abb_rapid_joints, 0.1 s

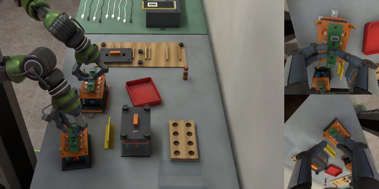R joints -7 -28 138 -17 -74 -154, 338 -221 172, 0 0 -100, -94 34 0, 23, tips 0 -20 145, 12 19 147, -12 20 147. L joints -45 -26 125 -34 -76 -123, 300 86 105, 1 1 -100, 98 18 1, 18, tips 0 18 129, 12 -16 131, -12 -16 131. Torso joints 783. Base. Camera 685 -898 1004, -14 71 -69, 98 19 0
T_ROB_R: MoveAbsJ [-6.9,-28.0,137.6,-17.4,-73.6,-153.6], vmax, fine, tool0;
T_ROB_R: g_MoveTo 22.5;
T_ROB_R: Set_thumb [0.0,-20.3,145.2];
T_ROB_R: Set_index [11.5,19.1,146.7];
T_ROB_R: Set_middle [-11.5,19.5,146.9];
T_ROB_L: MoveAbsJ [-45.0,-26.5,125.2,-33.5,-75.8,-123.2], vmax, fine, tool0;
T_ROB_L: g_MoveTo 17.7;
T_ROB_L: Set_thumb [0.0,18.4,129.1];
T_ROB_L: Set_index [11.5,-16.3,130.8];
T_ROB_L: Set_middle [-11.5,-16.4,130.9];
Set_torso [783.3];
Set_base [0.0,0.0,0.0];

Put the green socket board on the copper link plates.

T_ROB_R: g_MoveTo 23.1;
T_ROB_R: Set_thumb [0.0,-20.4,145.1];
T_ROB_R: Set_index [11.5,19.8,146.7];
T_ROB_R: Set_middle [-11.5,20.3,146.9];
T_ROB_L: MoveAbsJ [-45.0,-26.6,124.9,-33.5,-75.3,-122.9], vmax, fine, tool0;
T_ROB_L: g_MoveTo 2.5;
T_ROB_L: Set_thumb [0.0,14.9,127.6];
T_ROB_L: Set_index [11.5,-12.6,129.2];
T_ROB_L: Set_middle [-11.5,-12.7,129.3];
Set_base [0.0,0.1,0.0];
